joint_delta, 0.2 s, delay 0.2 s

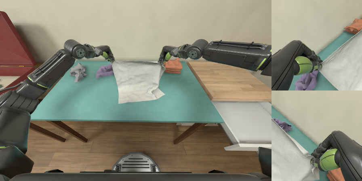R joints 114 45 -119 89 89 -19 31, 642 -160 1060, 29 31 -91, 85 35 39, 0, tips 14 35 125, 20 48 125, 5 49 127, -12 47 121, -28 49 109. L joints 72 43 -56 89 65 -51 21, 643 158 1061, 30 -30 -90, -85 33 -40, 0, tips 16 -47 125, 23 -55 127, 4 -46 125, -13 -47 121, -27 -49 109. Torso joints 401. Base. Head 0 48. Camera 103 0 1369, 67 0 -74, 0 -100 0

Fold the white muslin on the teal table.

R413455528397577535386500t503521492i500489496m500492496r500500500l500500500 L478453486397510560429500t501481492i498514495m500504498l500500500 B500500500 E501500
